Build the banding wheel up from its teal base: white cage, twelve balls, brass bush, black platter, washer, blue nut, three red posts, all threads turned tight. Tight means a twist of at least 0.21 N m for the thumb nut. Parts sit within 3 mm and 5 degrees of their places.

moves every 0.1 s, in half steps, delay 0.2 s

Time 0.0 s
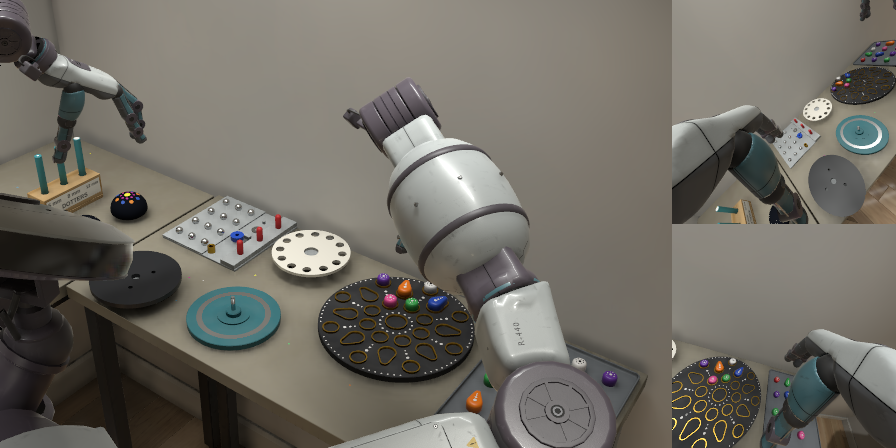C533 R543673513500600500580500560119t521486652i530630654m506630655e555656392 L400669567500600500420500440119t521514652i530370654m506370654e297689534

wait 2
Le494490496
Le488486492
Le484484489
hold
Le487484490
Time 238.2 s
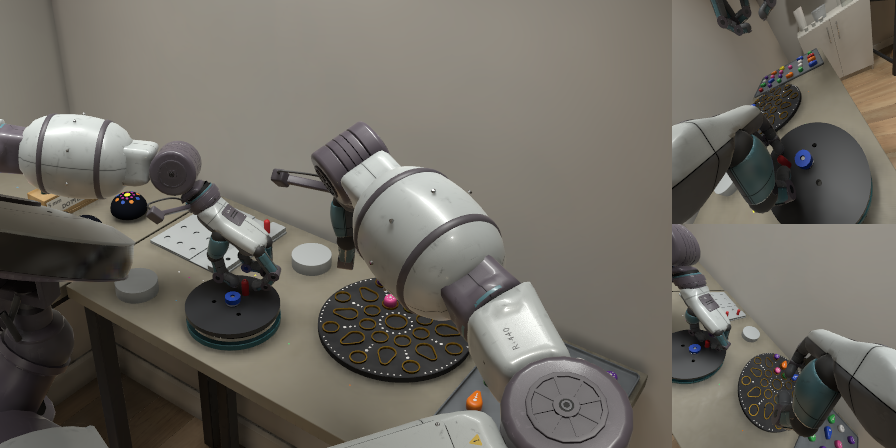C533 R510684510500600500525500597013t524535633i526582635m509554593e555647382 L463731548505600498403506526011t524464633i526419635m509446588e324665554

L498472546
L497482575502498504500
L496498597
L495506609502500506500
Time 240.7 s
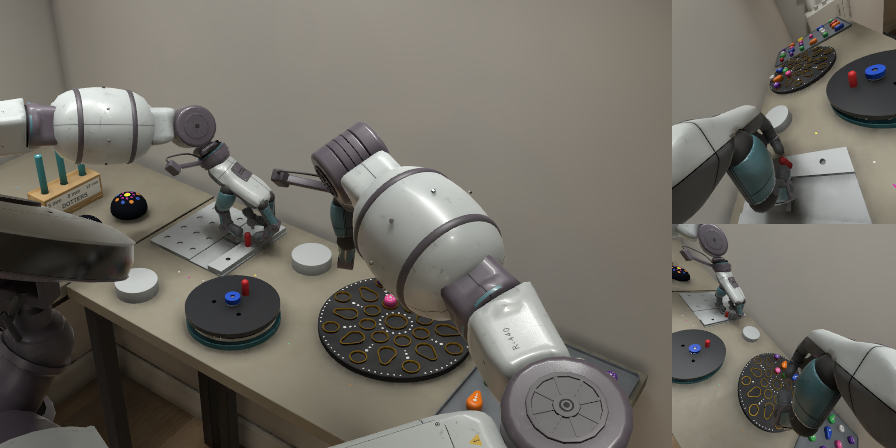C533 R510684510500600500525500597013t524535633i526582635m509554593e555647382 L459736596500600500403500524011t524464633i526420636m509446593e336662558

Lt500499500i500503499
Lt500496500i500505499
Li500505500
Li500505500
Lt500497500i500504500
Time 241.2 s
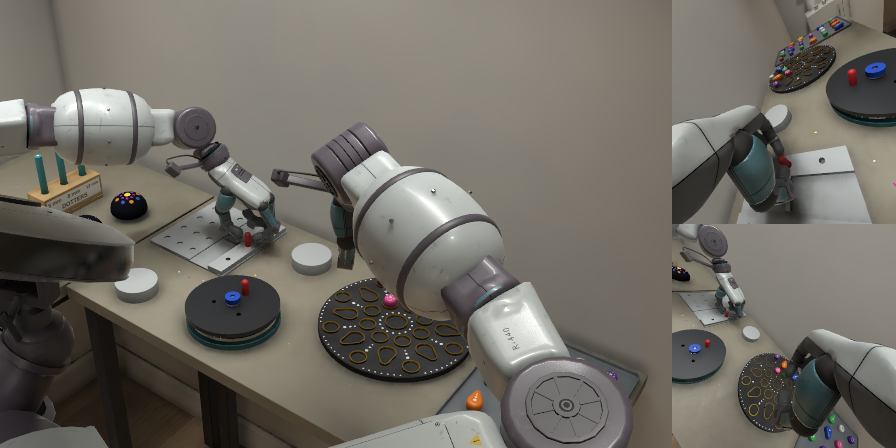C533 R510684510500600500525500597013t524535633i526582635m509554593e555647382 L459737596500600500403500524009t524463633i526422635m509446593e336662558

Li501505500
Lt500497500
Lt500501500i500501500
Lt500499499i500501499m500500499
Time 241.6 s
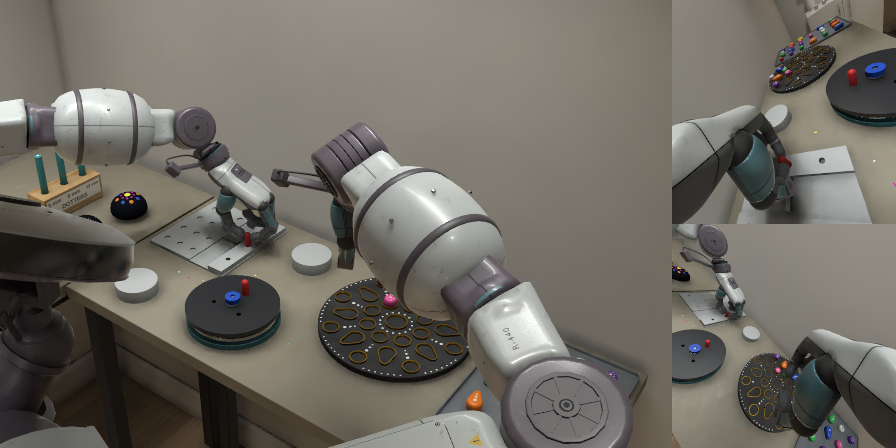C533 R510684510500600500525500597013t524535633i526582635m509554593e555647382 L459737596500600500403500524002t524459633i527427635m509446593e336662558

Lt500497498i500503498m500500497
L500500500t501495498i501504498m500501496
L500496500i501504498m500500496
L500492500t501495498i501505498m500500496
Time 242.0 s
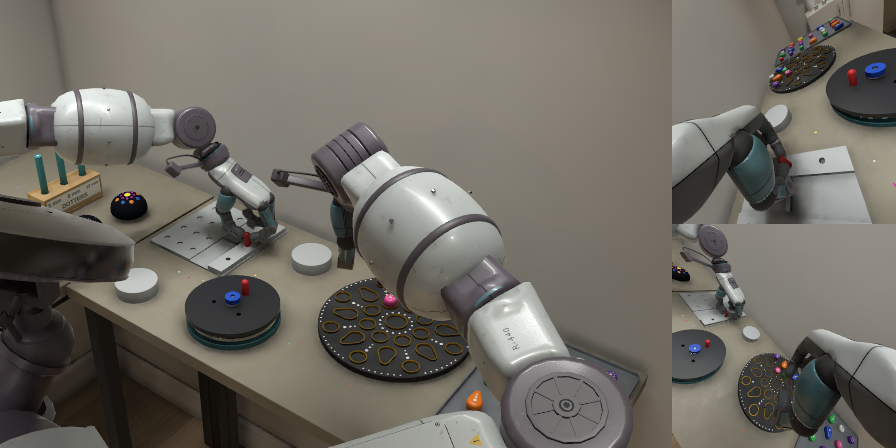C533 R510684510500600500525500597013t524535633i526582635m509554593e555647382 L459737596500600500403500524002t524459633i527428635m509446592e336662558

L500488500m500500496
L500486500m500500496
L500478500m500500496
L500468500m500500496
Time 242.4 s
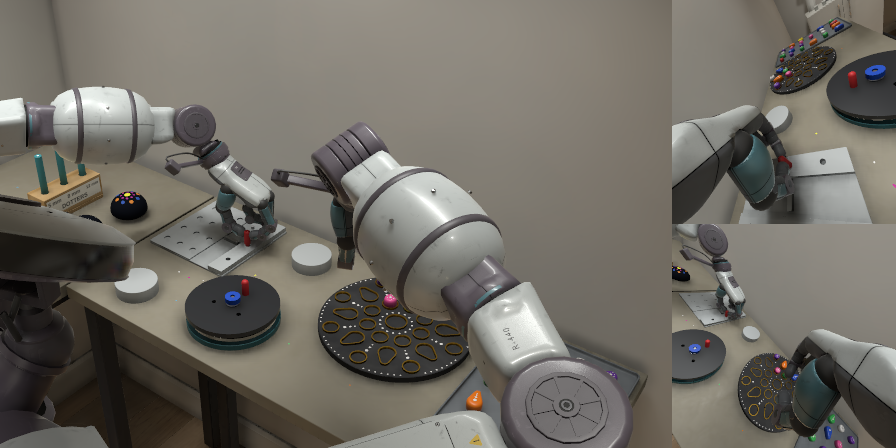C533 R510684510500600500525500597013t524535633i526582635m509554593e555647382 L459735596500600500403500524000t524458632i527430635m509446587e336662558

L499448498
L497436488500502500500m500500497
L495446463500512500500
L491464439500522500500t501495499m500499498
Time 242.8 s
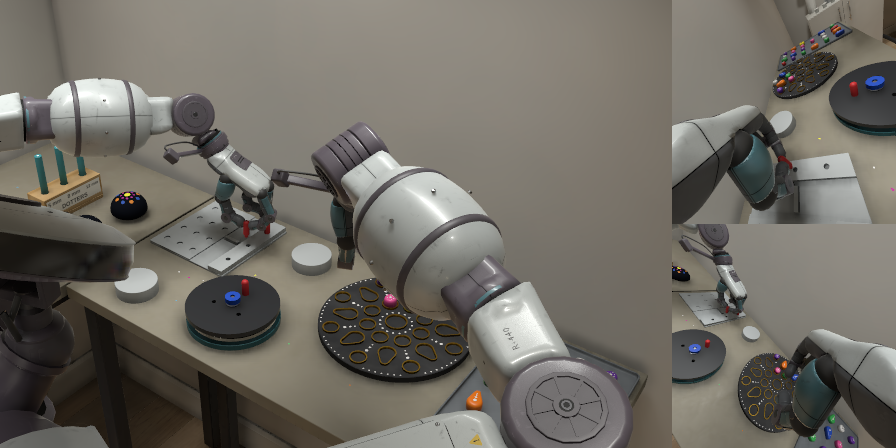C533 R510684510500600500525500597013t524535633i526582635m509554593e555647382 L459728596500600500403500524000t524458632i527429635m509446582e335660558

L488484427497530499500
L488498422497534499500
L488502422497536499500
L488502422497536499500
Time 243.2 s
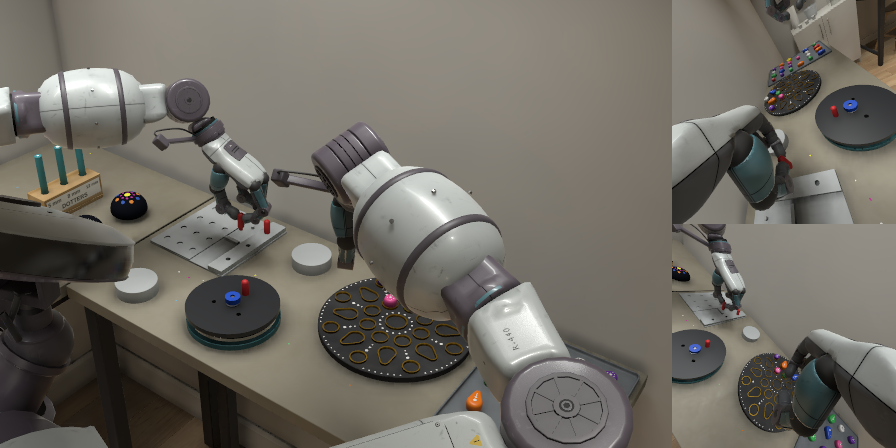C533 R510684510500600500525500597013t524535633i526582635m509554593e555647382 L458719587501600501406500535000t524458632i527429635m509445580e331660556

L488502420496536500500
L488502422496536500500
L488502422497536499500
L488502420497536499500
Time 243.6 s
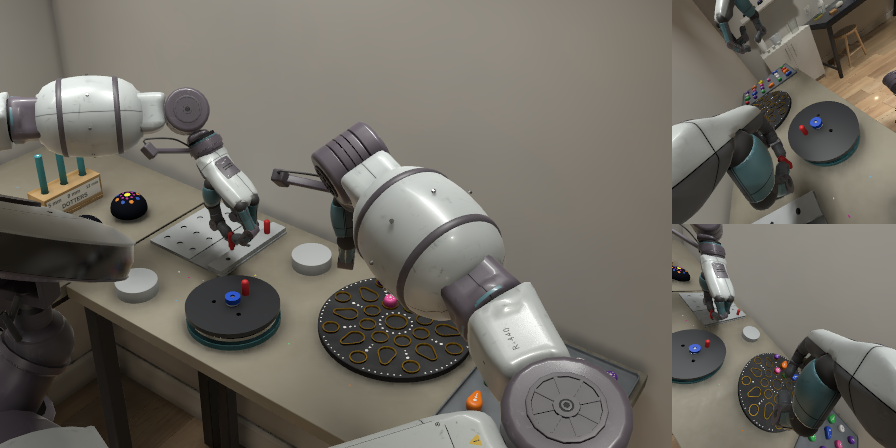C533 R510684510500600500525500597013t524535633i526582635m509554593e555647382 L455720567502600499421502561000t524457633i527429635m509445579e330661556

L488504422497534499500e506506504
L491508428496532500500
L492524447496524500500
L495534467497512499500
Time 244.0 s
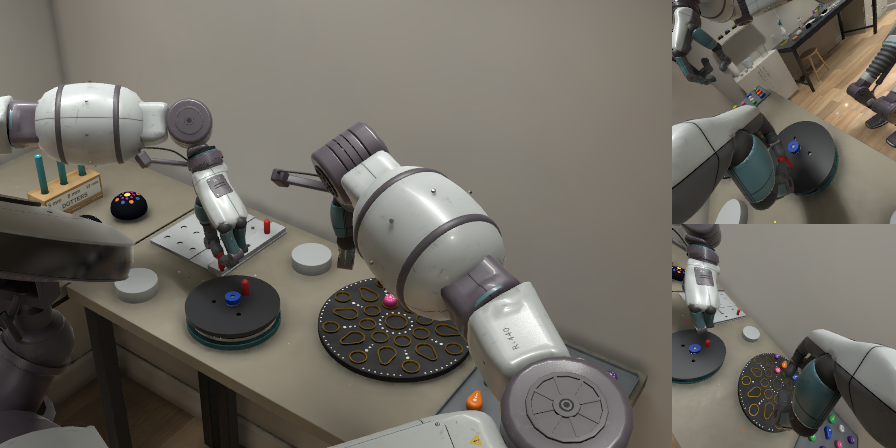C533 R510684510500600500525500597013t524535633i526582635m509554593e555646382 L453720551503600498440503580000t524457633i527429635m509445579e330661556

L498532486498504501500
L498522496
L500512500
hold
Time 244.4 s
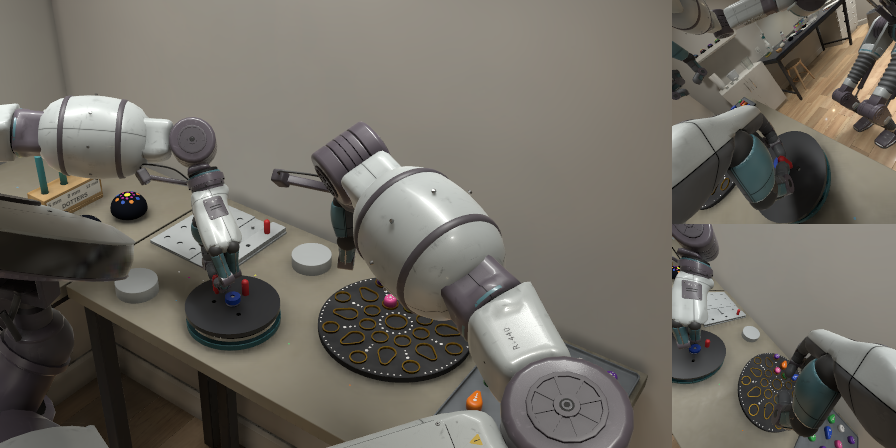C533 R510684510500600500525500597013t524535633i526582635m509554593e555646382 L452725542503600496449505586000t524457633i527429635m509445579e331662557

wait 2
L497500499
L494500496499502498500
L492502497
L495504498
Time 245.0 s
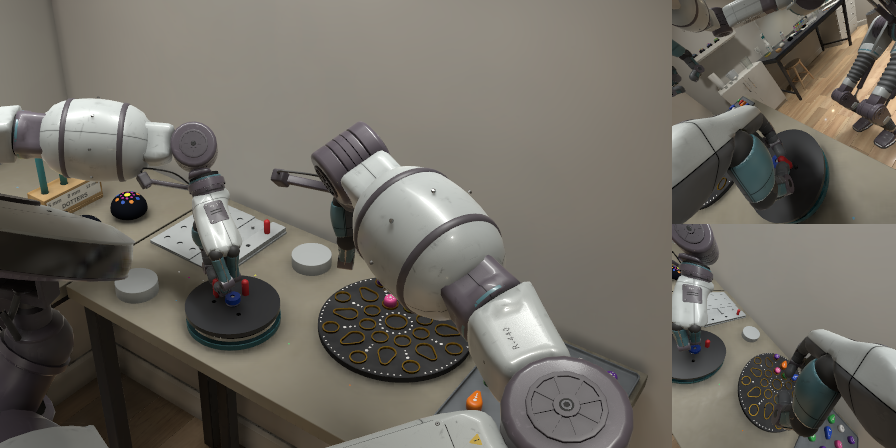C533 R510684510500600500525500597013t524535633i526582635m509554593e555646382 L451727542502600496449505586000t524457633i527429635m509445579e331662557

L497506499
L500510500
L500512500
L500512500
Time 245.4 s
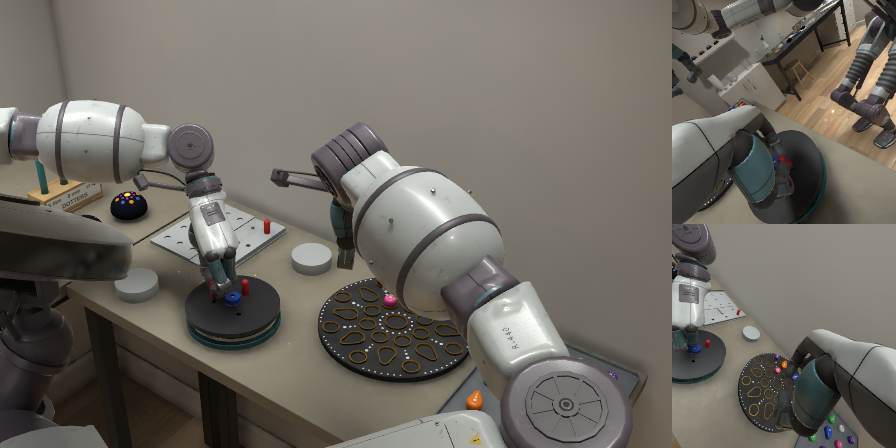C533 R510684510500600500525500597013t524535633i526582635m509554593e555646382 L450727542503600495450505586000t524457633i527429635m509445579e330663556

L500510500
L500510500
L500508500
hold
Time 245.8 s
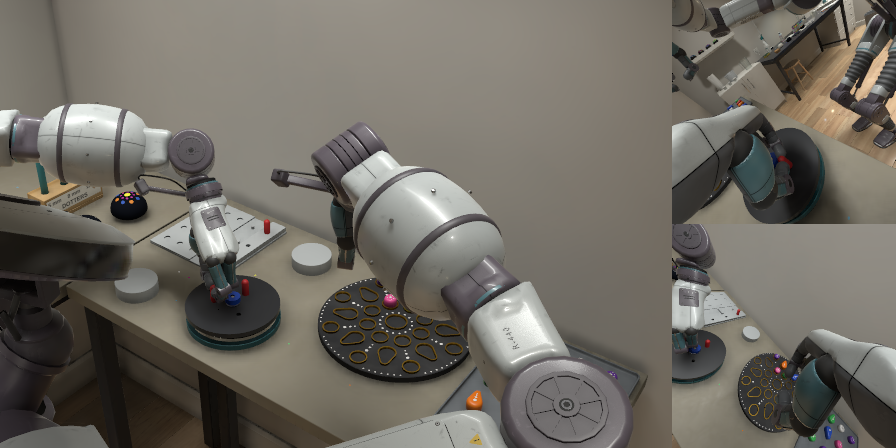C533 R510684510500600500525500597013t524535633i526582635m509554593e555646382 L450730542503600495450505587000t524457633i527429635m509445579e330663556

L500500500
hold
hold
hold
